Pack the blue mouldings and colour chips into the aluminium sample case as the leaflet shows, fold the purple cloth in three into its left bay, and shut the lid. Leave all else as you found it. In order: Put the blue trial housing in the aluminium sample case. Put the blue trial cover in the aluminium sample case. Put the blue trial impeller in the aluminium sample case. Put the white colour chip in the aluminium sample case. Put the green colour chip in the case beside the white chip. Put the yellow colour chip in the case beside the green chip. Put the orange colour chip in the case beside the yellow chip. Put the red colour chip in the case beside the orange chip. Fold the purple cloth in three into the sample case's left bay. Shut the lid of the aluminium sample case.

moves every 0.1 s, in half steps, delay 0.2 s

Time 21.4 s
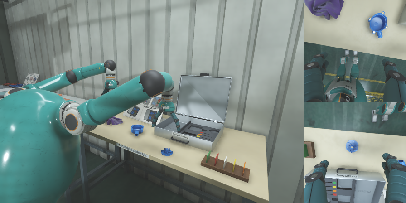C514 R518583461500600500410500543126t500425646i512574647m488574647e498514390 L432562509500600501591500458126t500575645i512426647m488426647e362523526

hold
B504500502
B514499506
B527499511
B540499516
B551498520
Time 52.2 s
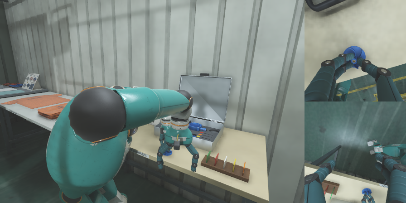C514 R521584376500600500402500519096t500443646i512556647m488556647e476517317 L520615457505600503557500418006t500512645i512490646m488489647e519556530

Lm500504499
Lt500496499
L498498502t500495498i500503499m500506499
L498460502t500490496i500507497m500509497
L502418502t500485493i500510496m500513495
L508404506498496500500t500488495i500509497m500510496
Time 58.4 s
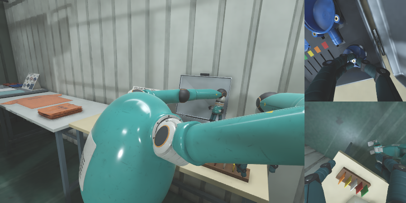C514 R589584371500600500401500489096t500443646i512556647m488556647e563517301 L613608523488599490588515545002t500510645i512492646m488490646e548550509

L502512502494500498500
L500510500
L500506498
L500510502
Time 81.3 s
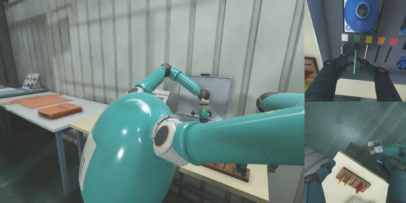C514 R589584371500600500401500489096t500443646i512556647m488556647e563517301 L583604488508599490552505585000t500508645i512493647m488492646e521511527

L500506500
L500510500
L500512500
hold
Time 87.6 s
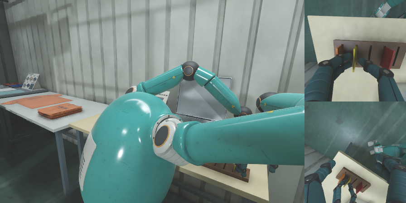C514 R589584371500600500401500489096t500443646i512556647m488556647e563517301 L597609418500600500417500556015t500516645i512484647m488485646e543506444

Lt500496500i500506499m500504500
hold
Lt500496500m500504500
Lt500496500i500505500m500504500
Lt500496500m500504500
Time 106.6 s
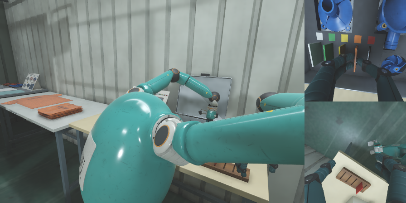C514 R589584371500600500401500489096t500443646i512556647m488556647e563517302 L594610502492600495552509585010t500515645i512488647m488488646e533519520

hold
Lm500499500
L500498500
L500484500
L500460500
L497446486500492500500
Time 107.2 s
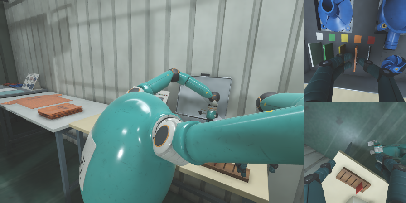C514 R589584371500600500401500489096t500443646i512556647m488556647e563517302 L594609502492600495551509585015t500517645i512485647m488485646e533518520

L492448460500476498500
L486462433502460498500
L483482409502446500500
L482496393504436500500e513454445
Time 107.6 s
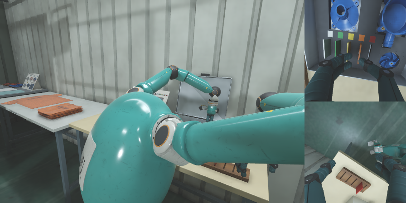C514 R589584371500600500401500489096t500443646i512556647m488556647e563517302 L593599497494600494541508591015t500517645i512485647m488485646e530510518

Re500502500 L480500389504434500500e516452433
L480498389502434498500e516454425
L478502391502434500500
L481496389504434500500
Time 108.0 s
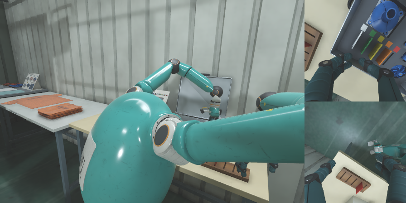C514 R589584371500600500401500489096t500443646i512556647m488556647e563517302 L589598473497600495495505600015t500517645i512485647m488485646e533500504

L480502391504434502500
L480500393502434500500
L480500395502438502500e497472382
L480506405502444502500e486474355
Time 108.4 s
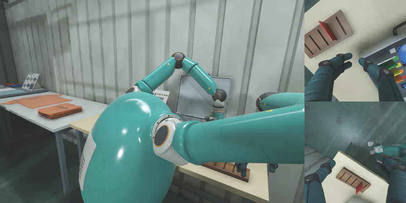C514 R589584371500600500401500489096t500443646i512556647m488556647e563517302 L584597449500600498448502585015t500517645i512485647m488485646e536492482

L485522421502452500500e482490355
L491528442500466500500e485506389
L496520474500484500500
hold
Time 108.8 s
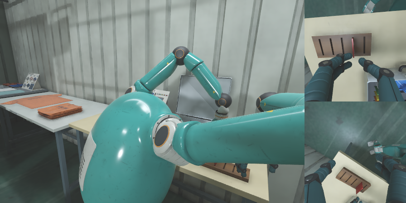C514 R589584371500600500401500489096t500443646i512556647m488556647e563518301 L581601430500600500419500558015t500517645i512485647m488485646e533490452

hold
hold
L498500498
hold
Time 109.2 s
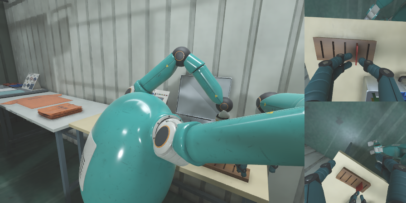C514 R589584371500600500401500489096t500443646i512556647m488556647e563518301 L581602429500600500416500555015t500517645i512485647m488485646e533490451

L500512502
L500528504
L500536502
L500532502
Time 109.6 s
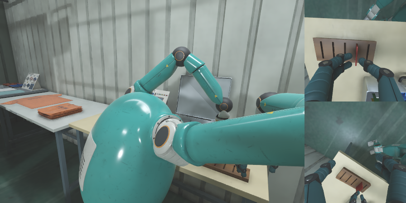C514 R589584371500600500401500489096t500443646i512556647m488556647e563518301 L580604429500600500416500555015t500517645i512485647m488485646e534492450

L502520500
L500508500
hold
hold
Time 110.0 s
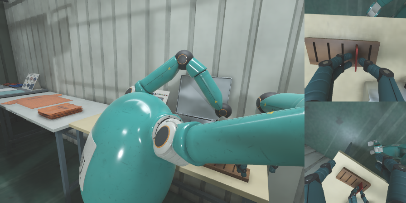C514 R589584371500600500401500489096t500443646i512556647m488556647e563518301 L581609429500600500416500555015t500517645i512485647m488485646e536494450

Lt500498500i500503500m500502500
L500498500t500496500i500505500m500504500
Lt500496500i500505500
Lt500496500i500506500m500504500
Lt500496500i500506500m500504500
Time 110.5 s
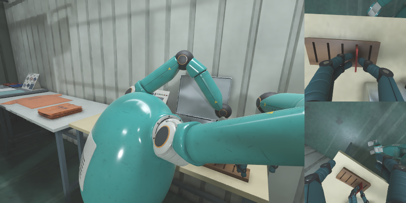C514 R589584371500600500401500489096t500443646i512556647m488556647e563518301 L580609429500600500416500555010t500514645i512488647m488487646e536494450

Lt500496500i500506499m500504500
Lt500496500m500504500
Lt500501500i500501499m500505500
Lt500497499i500503499m500501500
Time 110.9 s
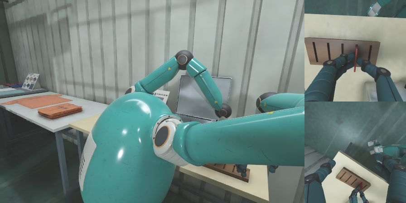C514 R589584371500600500401500489096t500443646i512556647m488556647e563518301 L580609429500600500416500555002t500511646i512493647m488491646e536494450

Lt500489495i500509496m500507497
Lt500481490i500515493m500511494
Lt500479488i500517491m500515492
L500498500t500480489i500517492
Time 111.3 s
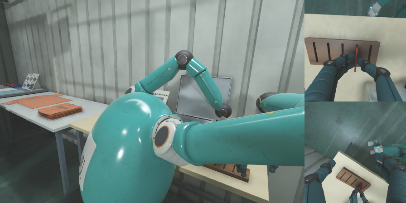C514 R589584371500600500401500489096t500443646i512556647m488556647e563518301 L580609429500600500416500555000t500510645i512493647m488493647e536494450

L500480500
L500456500
L500430504
L501412510500504500500
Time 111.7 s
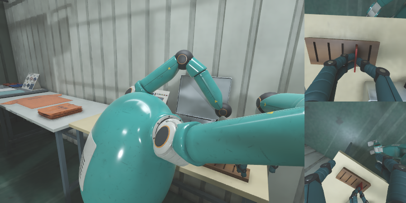C514 R589584371500600500401500489096t500443646i512556647m488556647e563518301 L581606429500600500416500555000t500509645i512494646m488493646e534491450

L508424532500518500500
L513454559498532498500
L519480585498544496500
L522494599498550494500e509502612
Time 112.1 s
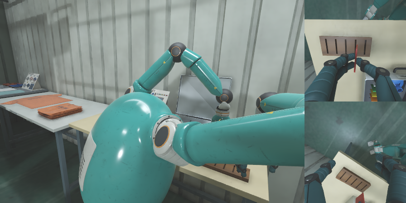C514 R589584371500600500401500489096t500443646i512556647m488556647e563518301 L582590434501600500422501563000t500509645i512494647m488493646e528484460

L522500605500554494500e510518636
L524500607500556494500e505536646
L522502607498556496500e498550644
L524498607498554494500e488558637
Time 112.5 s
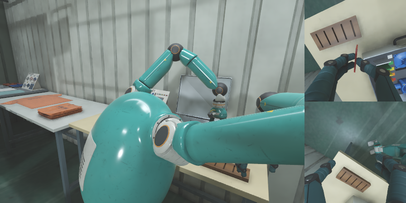C514 R589584371500600500401500489096t500443646i512556647m488556647e563518301 L586589456504600497452505588000t500509645i512494647m488493646e529488488

L524498609500556492500e483558615
L522502607500556494500
L524500605500556494500
L524500605500556494500
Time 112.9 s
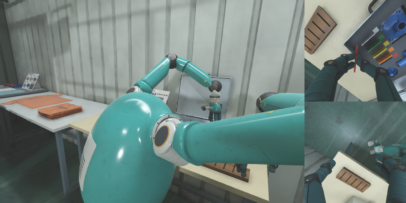C514 R589584371500600500401500489096t500443646i512556647m488556647e563517301 L591589479506600493493508599000t500509645i512494647m488493646e526500514

L522502603498554494500
L522504601498554494500
L519520581500544494500
L513540557500532496500
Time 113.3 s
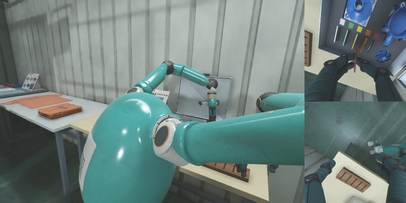C514 R589584371500600500401500489096t500443646i512556647m488556647e563517301 L596589502506599488534509594000t500509645i512494647m488493646e523510525

L508560532500518498500
L505574512
L500556502
hold
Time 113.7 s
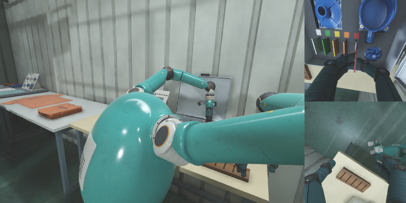C514 R589584371500600500401500489096t500443646i512556647m488556647e563517301 L599599513506599486553509585000t500509645i512494647m488493646e525519528

L500500498
hold
hold
L496500492502500500500
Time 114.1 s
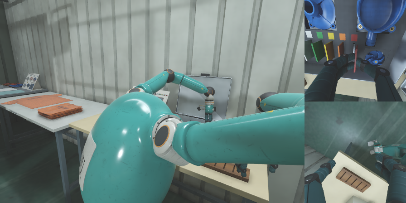C514 R589584371500600500401500489096t500443646i512556647m488556647e563517302 L599604513506599487552508585000t500509645i512494647m488493646e526520528

L491500484504500502500
L493500486
L498500494
hold
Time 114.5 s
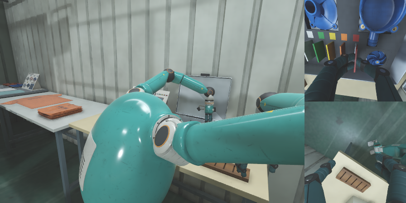C514 R589584371500600500401500489096t500443646i512556647m488556647e563517302 L598604511505599488552507585000t500509645i512494647m488493646e526519528

hold
L500502500500498502500
hold
L500504500
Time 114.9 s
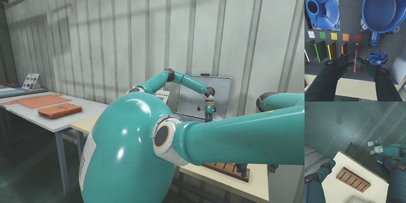C514 R589584371500600500401500489096t500443646i512556647m488556647e563517302 L598604511505599489552507585000t500509645i512494647m488493646e526519528

L500506500
L500510500
L500512500
L500508500
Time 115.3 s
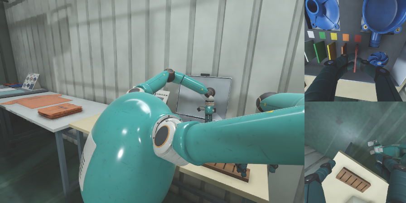C514 R589584371500600500401500489096t500443646i512556647m488556647e563517302 L598606510505599489552507585000t500509645i512494647m488493646e526520528

hold
hold
L496500502
L494502502
L498502502502500502500e504494494
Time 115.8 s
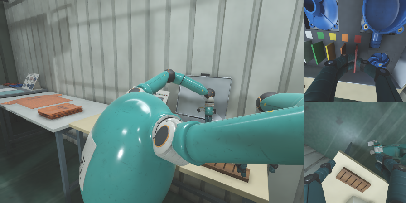C514 R589584371500600500401500489096t500443646i512556647m488556647e563517301 L598607510505599489552507585000t500509645i512494647m488493646e526520528

L502504500504500506500
L504508498507500510500
L506512496507500514500t500481490i500517491m500515492
L506514496509500514500
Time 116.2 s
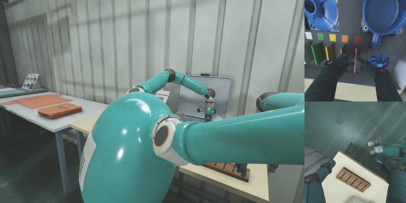C514 R589584371500600500401500489096t500443646i512556647m488556647e563517302 L597607511502600491551507586000t500509645i512494647m488493646e529520525

L506512496507500512500
L504506498504500508500
hold
hold
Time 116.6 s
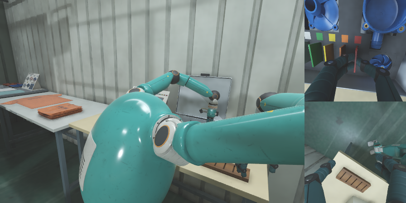C514 R589584371500600500401500489096t500443646i512556647m488556647e563517302 L599610510493600496551507586000t500509645i512494647m488493646e535522521

hold
Lt500490496i500509496m500508497
Lt500499500i500501500m500501500
Lt500501500i500498500m500499500
Lt500502500i500497500m500497500
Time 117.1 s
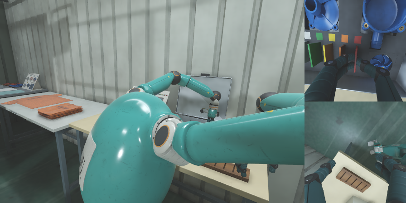C514 R589584371500600500401500489096t500443646i512556647m488556647e563517302 L599610510492600496551507586000t500510645i512493647m488493646e535522520

Lt500503499i500497499m500496499
Lt500506500i500492500m500494500
Li500493500
Li500495500m500496501
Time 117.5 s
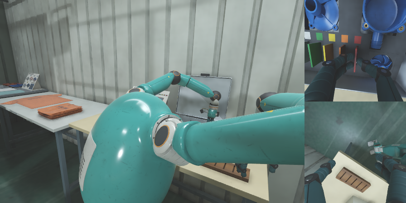C514 R589584371500600500401500489096t500443646i512556647m488556647e563517302 L599610510492600496551507586007t500513645i512489647m488489646e535522521

Lt500501500
hold
L500498500
hold
L500488500
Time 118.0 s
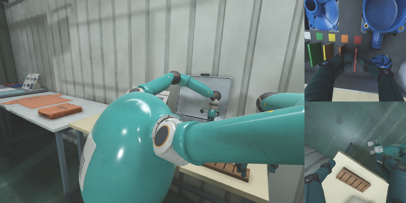C514 R589584371500600500401500489096t500443646i512556647m488556647e563517302 L599610510492600496551507586015t500517645i512484647m488485647e535522521

L500470500
L492454498500506500500
L482446495500516498500
L463456490500530498500
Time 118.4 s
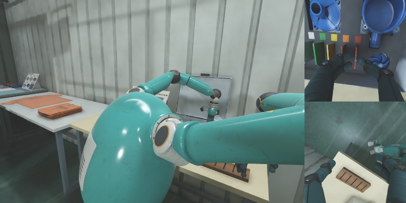C514 R589584371500600500401500489096t500443646i512556647m488556647e563517302 L598604510492600496552507585015t500516645i512484647m488485647e533519521

L447476487500546496500
L437492486500556496500
L433498486500558496500e450480529
L433500484498558496500e449480525
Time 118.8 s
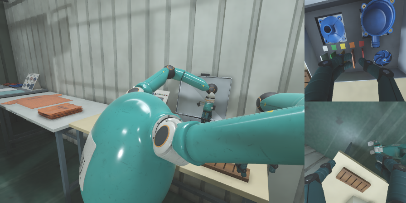C514 R589584371500600500401500489096t500443646i512556647m488556647e563517302 L587597507494600499577505564015t500516645i512484647m488485647e523513526

L431500484498560498500e449486525
L431502484500560498500e449494527
L433500484500560496500
L433500486500558496500
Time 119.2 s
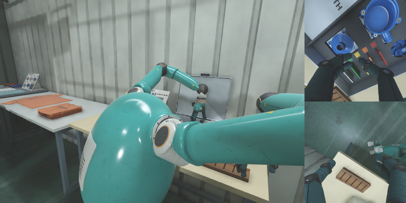C514 R589584371500600500401500489096t500443646i512556647m488556647e563517301 L572597504497600500597503524015t500516645i512484647m488485647e511509532

L431500486500558496500
L447500487500546498500
L476500493498522500500
hold
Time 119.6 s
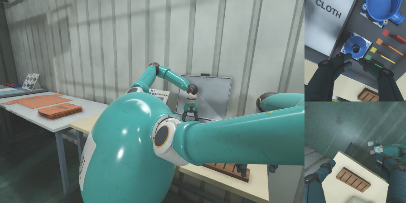C514 R589584371500600500401500489096t500443646i512556647m488556647e563517301 L558597501500600500598500482015t500516645i512484647m488485647e500510538

hold
hold
B499502501
B497505504
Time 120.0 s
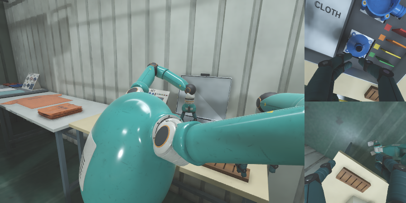C514 R589584371500600500401500489096t500443646i512556647m488556647e563517301 L558597500500600500598500480015t500516645i512484647m488485647e500510538

B495510509
B492516513
B490521517
B488525521
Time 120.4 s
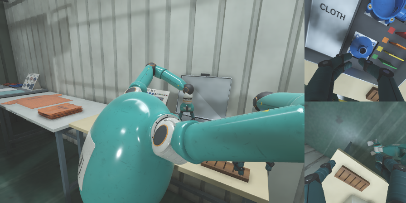C514 R587584376500600500401500487096t500443646i512556647m488556647e562517306 L552597505500600500598500483015t500516645i512484647m488485647e493510541

B486529525
B484531527
B483533529
B483535530
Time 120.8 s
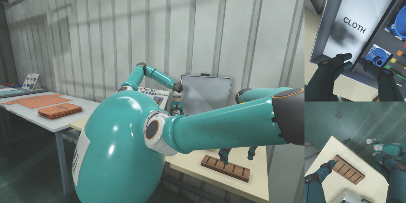C514 R578584393500600500402500479096t500443646i512556647m488556647e559517321 L535597519500600500599500490015t500516645i512484647m488485647e473510551

B482536530
B482535530
B483533529
B484531527
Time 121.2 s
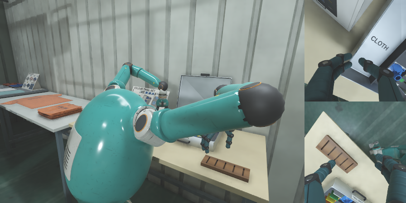C514 R566584413500600500404500470096t500443646i512556647m488556647e553517340 L511598534500600499600500499015t500516645i512484647m488485647e447510560

B486529525
B488526522
B490522518
B492517514
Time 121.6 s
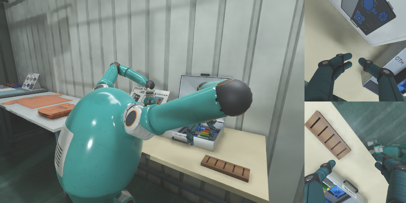C514 R554584429500600500407500463096t500443646i512556647m488556647e548517355 L490597545500600499600500507015t500516645i512484647m488485647e424510566

B494512510
B496506506
B499503503
B500504503
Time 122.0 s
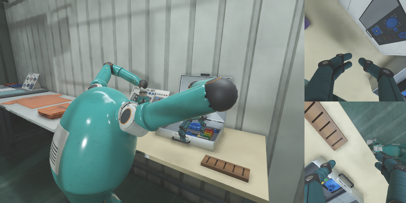C514 R549584435500600500408500460096t500443646i512556647m488556647e544517361 L481597550500600499599500510015t500516645i512484647m488485647e414510568

B499509507
B498514511
B497520515
B496524518
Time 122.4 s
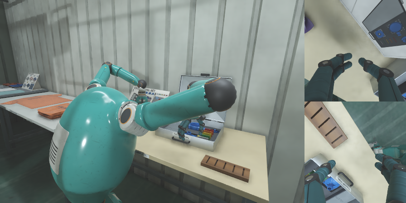C514 R547584440500600500409500458096t500443646i512556647m488556647e544517365 L476597552500600500599500512015t500516645i512484647m488485647e409510570

B495527521
B495530523
B495533525
B494535526
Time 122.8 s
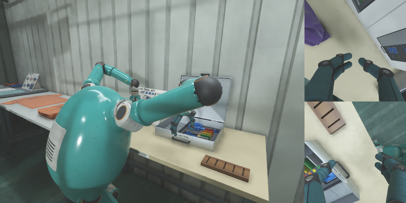C514 R538584454500600500412500453096t500443646i512556647m488556647e539517380 L460597562500600500598500518015t500516645i512484647m488485647e392510576

B494536527
B494536528
B494536528
B494535526
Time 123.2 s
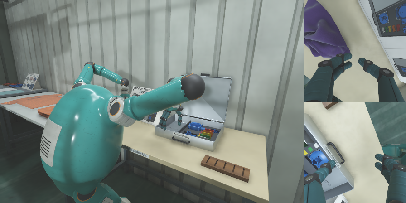C514 R524584473500600500416500445096t500443646i512556647m488556647e531517399 L438597574500600499596500526015t500516645i512484647m488485647e369510582

B495533525
B495530523
B496527521
B496523518
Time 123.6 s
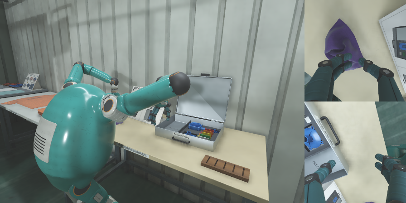C514 R509584489500600500421500439096t500443646i512556647m488556647e523517416 L416597584500600499594500534015t500516645i512484647m488485647e347510586

B497519515
B498515511
B499510507
B499504504
